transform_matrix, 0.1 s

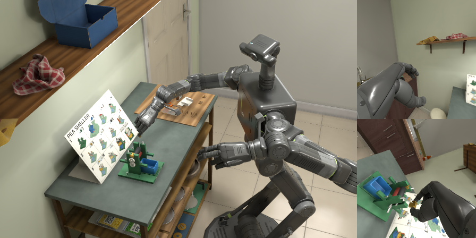R 541 -151 194, 52 -9 -85, 45 87 19, 7, tips 15 30 124, 15 61 126, 7 44 69, -10 41 61, -21 40 55. L 334 421 507, 61 -45 -66, -80 -35 -50, 61, tips 15 -8 124, 24 -85 125, 6 -85 125, -10 -40 66, -21 -39 59. Base. Camera 557 1368 1382, -11 -80 -59, -99 16 -3
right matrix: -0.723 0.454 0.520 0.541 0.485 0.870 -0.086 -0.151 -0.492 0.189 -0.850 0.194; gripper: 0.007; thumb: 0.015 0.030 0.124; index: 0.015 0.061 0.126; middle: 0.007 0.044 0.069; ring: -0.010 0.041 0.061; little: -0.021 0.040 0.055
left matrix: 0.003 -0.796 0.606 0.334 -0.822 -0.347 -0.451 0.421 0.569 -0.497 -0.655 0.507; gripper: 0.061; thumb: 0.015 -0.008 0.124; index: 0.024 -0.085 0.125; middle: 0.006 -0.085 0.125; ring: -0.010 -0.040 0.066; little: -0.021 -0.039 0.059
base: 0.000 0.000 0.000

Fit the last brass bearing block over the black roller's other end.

right matrix: -0.719 0.457 0.523 0.551 0.490 0.868 -0.084 -0.138 -0.492 0.196 -0.848 0.177; gripper: 0.000; thumb: 0.017 0.034 0.123; index: 0.016 0.057 0.125; middle: 0.007 0.044 0.068; ring: -0.010 0.040 0.061
left matrix: 0.003 -0.796 0.605 0.334 -0.822 -0.347 -0.452 0.421 0.570 -0.496 -0.656 0.507; gripper: 0.062; little: -0.021 -0.039 0.060
